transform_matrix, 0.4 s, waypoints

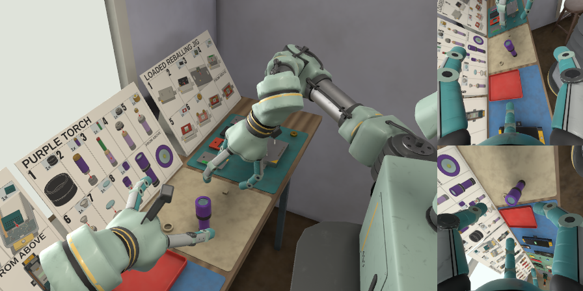R 401 -210 221, 45 0 -89, -38 91 -19, 84, tips 0 -50 147, 44 25 147, -43 25 146. L 449 22 282, -3 -80 -60, -100 0 5, 142, tips 0 82 147, 71 -41 147, -71 -41 147. Camera 233 420 794, 22 -76 -61, -96 -27 -1
right matrix: -0.807 -0.378 0.454 0.401 -0.422 0.906 0.003 -0.210 -0.413 -0.189 -0.891 0.221; gripper: 0.084; thumb: 0.000 -0.050 0.147; index: 0.044 0.025 0.147; middle: -0.043 0.025 0.146
left matrix: 0.042 -0.999 -0.026 0.449 -0.596 -0.004 -0.803 0.022 0.802 0.049 -0.596 0.282; gripper: 0.142; thumb: 0.000 0.082 0.147; index: 0.071 -0.041 0.147; middle: -0.071 -0.041 0.147

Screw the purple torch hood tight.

right matrix: -0.789 -0.394 0.472 0.397 -0.445 0.895 0.003 -0.209 -0.424 -0.208 -0.882 0.224
left matrix: 0.042 -0.999 -0.026 0.451 -0.596 -0.004 -0.803 0.022 0.802 0.049 -0.596 0.282
